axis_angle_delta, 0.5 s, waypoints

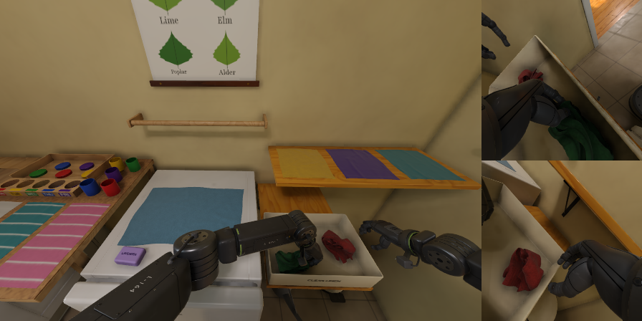R 440 -438 132, 17 3 -98, 97 18 18, 36, tips 13 15 105, 18 63 105, 3 64 106, -11 64 102, -23 66 92. L 404 -225 47, 1 24 -97, 3 97 24, 0, tips 17 -38 102, 19 -52 107, 3 -47 105, -11 -44 102, -24 -45 92. Base. Head 0 34. Camera 140 -3 663, 82 0 -57, 0 -100 0

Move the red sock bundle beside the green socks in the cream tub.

right position: 0.0 0.0 0.0; rotation: -0.99 -0.17 -0.02 0.1; gripper: 3.6; thumb: 0.0 0.0 0.0; index: 0.0 -0.1 0.0; middle: 0.0 0.0 0.0; ring: 0.0 0.1 0.0; little: 0.0 0.0 0.0
left position: 0.0 0.0 0.0; gripper: 2.3; thumb: -0.4 1.6 0.2; index: -0.1 -0.4 -0.1; middle: 0.1 -1.0 0.1; ring: 0.0 -1.3 0.1; little: 0.1 -1.2 0.0
base: 0.0 0.0 0.0
